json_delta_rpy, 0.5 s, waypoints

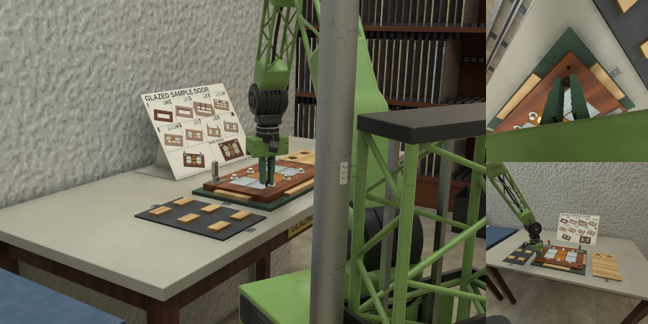R 614 -86 43, 0 0 -100, 5 100 0, 13. Base. Camera -698 675 497, 86 -45 -25, -46 -89 0

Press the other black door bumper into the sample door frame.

{"arm": {"position": {"x": -11.6, "y": 5.6, "z": -10.0}, "rotation": {"roll": 0.0, "pitch": -0.1, "yaw": 0.6}, "grip": 0.06}}
